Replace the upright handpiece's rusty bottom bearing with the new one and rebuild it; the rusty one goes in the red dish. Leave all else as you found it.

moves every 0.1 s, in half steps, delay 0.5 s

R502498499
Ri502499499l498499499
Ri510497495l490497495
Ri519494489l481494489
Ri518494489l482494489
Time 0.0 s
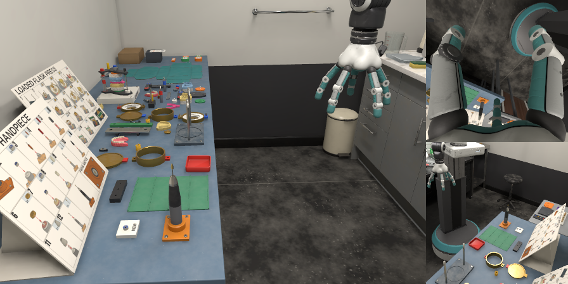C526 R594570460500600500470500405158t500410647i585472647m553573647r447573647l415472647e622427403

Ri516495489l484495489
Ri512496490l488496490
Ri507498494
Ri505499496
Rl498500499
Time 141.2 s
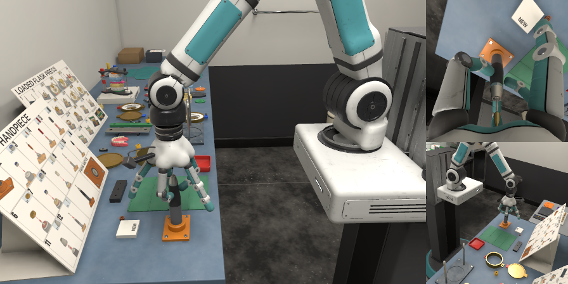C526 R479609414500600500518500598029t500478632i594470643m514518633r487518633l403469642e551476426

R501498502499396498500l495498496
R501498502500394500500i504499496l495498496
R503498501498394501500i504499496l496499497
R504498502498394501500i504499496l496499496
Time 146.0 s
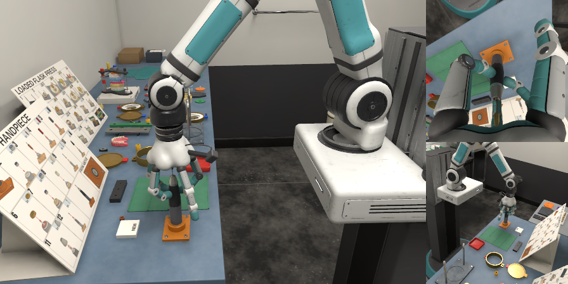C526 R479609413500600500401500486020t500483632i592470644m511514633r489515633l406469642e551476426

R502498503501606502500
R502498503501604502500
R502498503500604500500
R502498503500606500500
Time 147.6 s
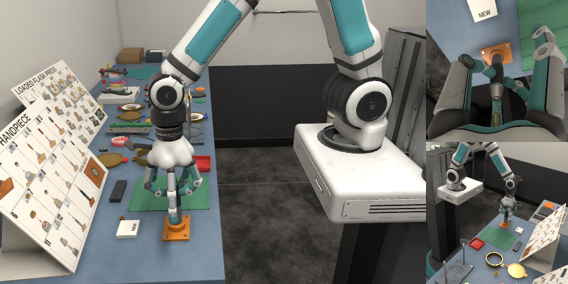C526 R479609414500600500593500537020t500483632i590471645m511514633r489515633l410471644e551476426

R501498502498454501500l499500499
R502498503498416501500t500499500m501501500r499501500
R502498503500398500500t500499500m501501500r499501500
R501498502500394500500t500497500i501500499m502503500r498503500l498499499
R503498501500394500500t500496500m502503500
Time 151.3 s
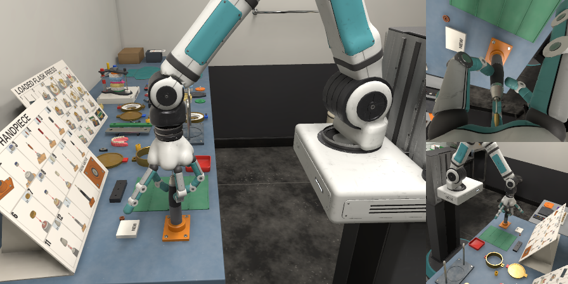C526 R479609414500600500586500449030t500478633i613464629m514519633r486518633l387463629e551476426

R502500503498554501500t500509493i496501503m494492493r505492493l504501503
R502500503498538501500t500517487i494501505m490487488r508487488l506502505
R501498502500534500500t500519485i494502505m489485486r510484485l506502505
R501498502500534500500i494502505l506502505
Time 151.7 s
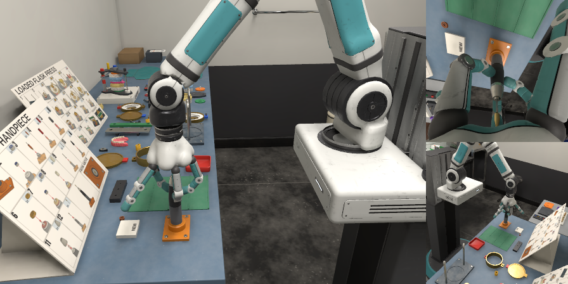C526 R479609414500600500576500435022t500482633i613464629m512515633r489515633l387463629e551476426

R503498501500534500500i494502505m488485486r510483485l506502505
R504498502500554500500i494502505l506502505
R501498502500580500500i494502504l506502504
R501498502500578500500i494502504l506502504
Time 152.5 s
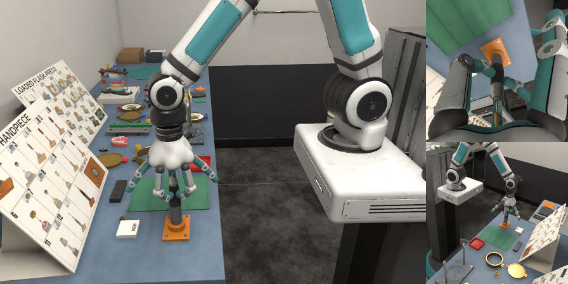C526 R479609414500600500510500401021t500482632i602467638m511515633r490516633l398467638e551476426

R501498502500534500500
R501498502498534501500
R501498502498534501500
R501498502500534500500
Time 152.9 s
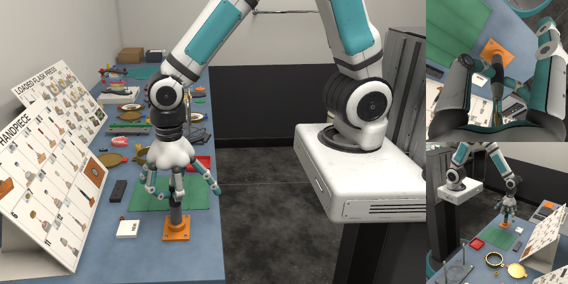C526 R479609414500600500470500405021t500482632i595469642m511515633r490516633l405469642e551476426

R501498502500534500500
R501498502501534502500
R501498502501534502500
R501498502500534500500
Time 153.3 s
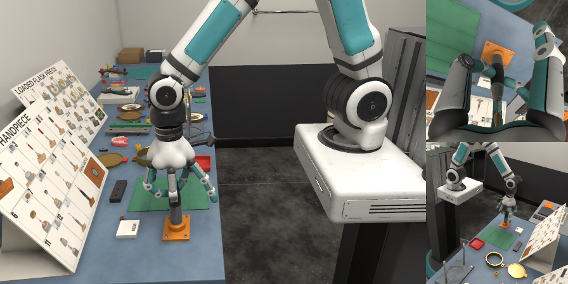C526 R479609414500600500447500415021t500482632i591471645m511515633r490516633l410471645e551476426

R501498502498534501500i499500500r509482484l501500500
R501498502498532501500
R501498502500532500500
R501498502500534500500
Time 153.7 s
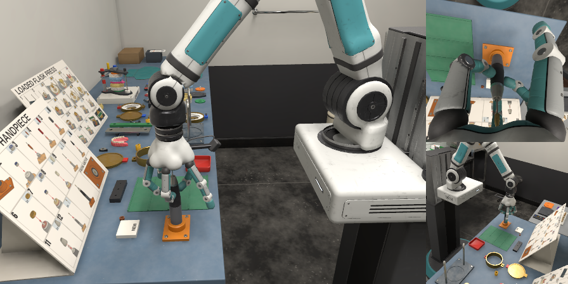C526 R479609414500600500427500431021t500482632i591471645m511515633r490515633l410471645e551476426

R501498502500536500500
R502498503500554500500
R502498503500580500500
R501498502501578502500
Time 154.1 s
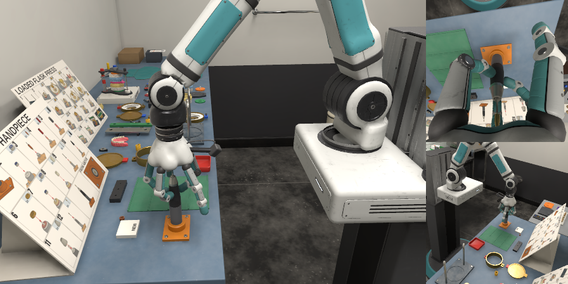C526 R479609413500600500413500451021t500482632i590471645m510515633r490515633l411471645e551476426

R501498502501556502500
R503498501498540501500
R501498502500494500500i499500500m485488485r505480484
hold
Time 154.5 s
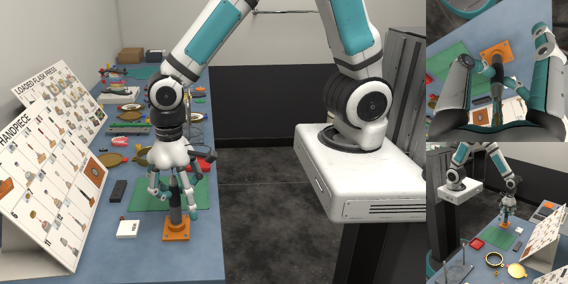C526 R479609414500600500401500484021t500482633i590471645m511514633r490515633l411471645e551476426

hold
hold
hold
R502498503500508500500
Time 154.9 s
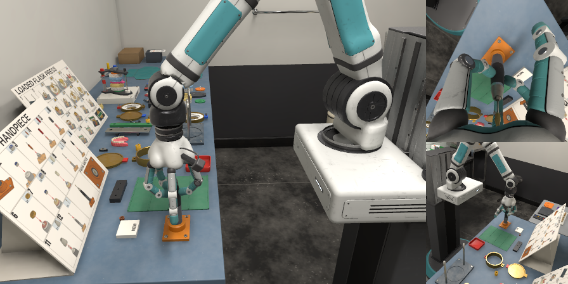C526 R479609414500600500402500522020t500482633i590471645m513512633r493516633l411471645e551476426

R502498503500516500500
R502498503498518501500
R504498502499518503500m485489486r505480483
R503498501501514502500
R503498501500510500500
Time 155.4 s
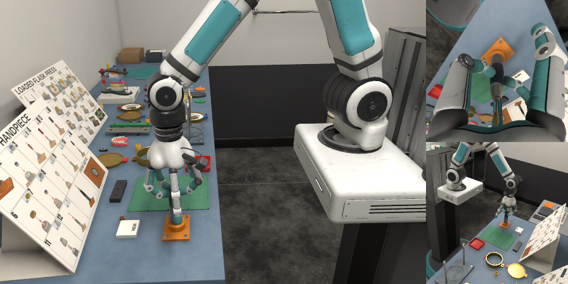C526 R479609413500600501401500513020t500482633i589471645m512513633r491516633l411471645e551476426

R501498502500508500500
R503498501500500500500
hold
hold
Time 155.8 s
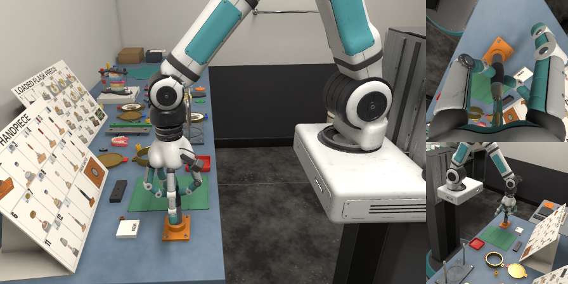C526 R479609414500600501403500525020t500482633i589471645m513512633r492516633l411471645e551476426

Rt501519484m484490486r505480484
hold
Rt501517486m488489488r507482485
Rt500508494m493495495r503491494
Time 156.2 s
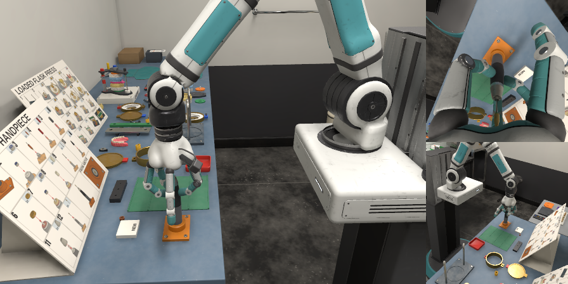C526 R479609414501600501404500527020t500482633i589471645m512512633r491516633l411471645e551476426

Rt500499500m500499500r500499500
Rm500501500r500501500
Rt500499500m501501500r499501500
Rt500499500m501501500
R502498503t500498500i502499499m502502500r498501500l498500499
Rt500495500i506498497m503505500r496504500l494498497
Ri514495492m502505499r495504499l486496492
Ri516495491m500504500r497502500l484495490
Ri515495490
R501482502i511497492m499501500r500499500l491497493
R502458503l493498495
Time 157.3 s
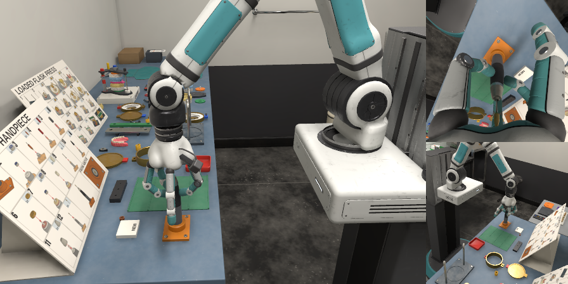C526 R479609414500600501404500527025t500480633i589471645m514514633r490518633l410471644e551476426

R504430502
R504410502i503499497l496499497
R501402502l498499498
R499406503500498500500i502499498
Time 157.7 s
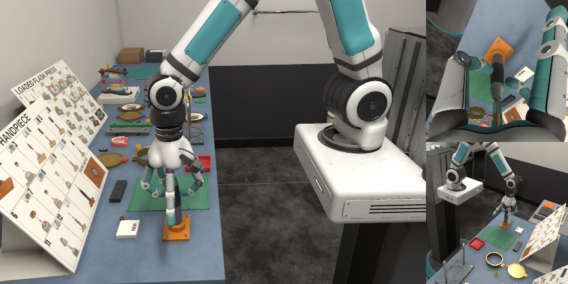C526 R479609414501600501404500527033t500476633i607465634m515519633r486520633l395466635e551476426

R491426505500496500500i503499497
R479454508500494500500
R463494512499494498500
R449530516499492498500
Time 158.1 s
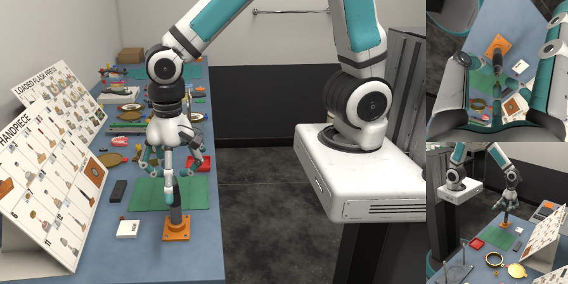C526 R479594414500600501404500527032t500476633i611464631m514519633r486520633l388464630e560473428

R438556520500490500500
R430568520499490503500
R430572520499490503500
R432572522498488501500
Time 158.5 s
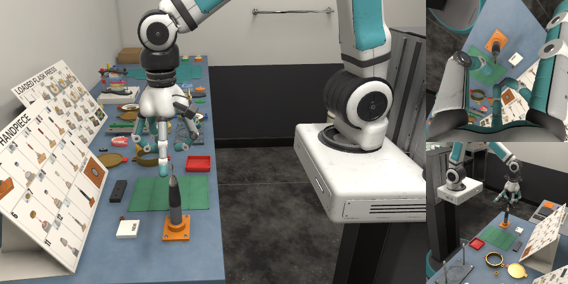C526 R476580414500600501403499524032t500476633i612464630m514519632r486520633l387463629e566471429

R432572522498488501500
R433574521501488502500
R443580517501488502500
R459586513499488503500
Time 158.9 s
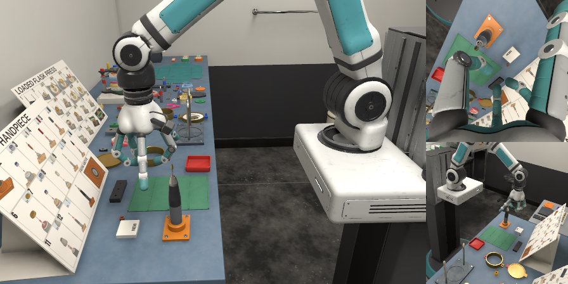C526 R462593418500600500401500517032t500476633i612464630m514519633r486520633l387463629e551476428

R477578509499490503500
R491562505499492503500
R498538501
R501516502
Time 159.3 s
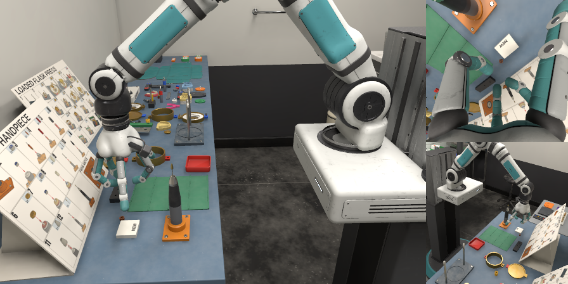C526 R447609422501600500400501508032t500476633i612464630m514519633r486520633l387463629e532486428

R503502501
hold
hold
R501516502t500501500i501500499r500499500
